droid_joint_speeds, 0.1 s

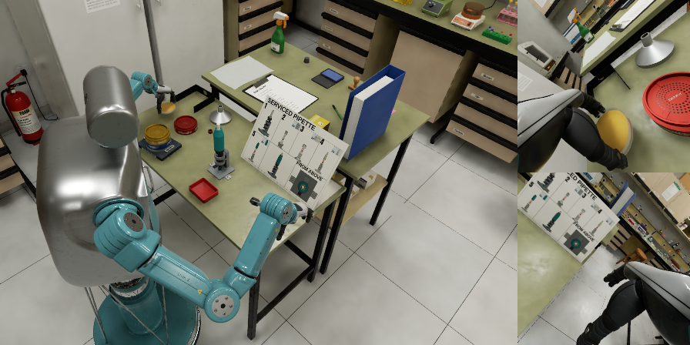R joints 50 32 -28 106 44 -89 14, 550 -198 207, 0 0 -100, 92 39 0, 96, tips 15 -12 123, 21 106 124, 4 106 125. L joints -10 44 51 76 45 -62 -7, 292 736 63, 0 1 -100, -77 -64 0, 82, tips 15 2 125, 21 -95 125, 4 -95 125. Torso joints 311. Base. Camera 169 -858 1226, 25 65 -72, 95 -32 4

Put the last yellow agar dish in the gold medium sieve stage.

[0.00, 0.00, 0.00, 0.00, 0.00, 0.00, 0.00, 0.00, 0.000, 0.000, 0.000, 0.000, 0.000, 0.000, 0.000, 0.000, 0.000, -0.50, -0.21, 0.45, 1.01, 0.36, -0.55, -0.12, 0.30, 0.000, 0.000, 0.000, 0.000, 0.000, 0.000, 0.000, 0.000, 0.000, 0.000, 0.000, 0.000, 0.00]
